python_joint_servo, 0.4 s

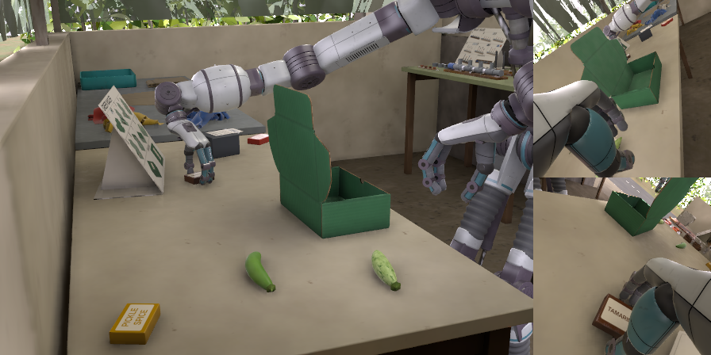R joints 69 43 -35 43 89 -96 -110, 726 -534 800, 0 1 -100, -13 99 0, 73, tips 22 13 153, 30 106 155, 6 107 155. L joints 38 71 -28 114 103 -55 -50, 559 304 938, 5 -16 -99, -33 93 -17, 34, tips 21 -30 153, 30 -85 154, 6 -85 155. Torso joints 502. Base. Camera 1411 1058 1285, -48 -83 -28, -86 51 -3
right.servo_j([1.197, 0.758, -0.618, 0.754, 1.557, -1.681, -1.916])
right.gripper.move(0.073)
right.move_thumb(0.022, 0.013, 0.153)
right.move_index(0.030, 0.106, 0.155)
right.move_middle(0.006, 0.107, 0.155)
left.servo_j([0.665, 1.234, -0.492, 1.988, 1.805, -0.959, -0.864])
left.gripper.move(0.034)
left.move_thumb(0.021, -0.030, 0.153)
left.move_index(0.030, -0.085, 0.154)
left.move_middle(0.006, -0.085, 0.155)
torso.move(0.502)
base.move(0.000, 0.000, 0.000)

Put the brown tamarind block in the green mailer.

right.servo_j([1.197, 0.757, -0.618, 0.753, 1.557, -1.681, -1.917])
right.gripper.move(0.064)
right.move_thumb(0.022, 0.016, 0.153)
right.move_index(0.030, 0.101, 0.155)
right.move_middle(0.006, 0.099, 0.155)
left.servo_j([0.666, 1.233, -0.493, 1.987, 1.805, -0.959, -0.865])
left.gripper.move(0.035)
left.move_thumb(0.022, -0.031, 0.154)
left.move_middle(0.006, -0.085, 0.154)
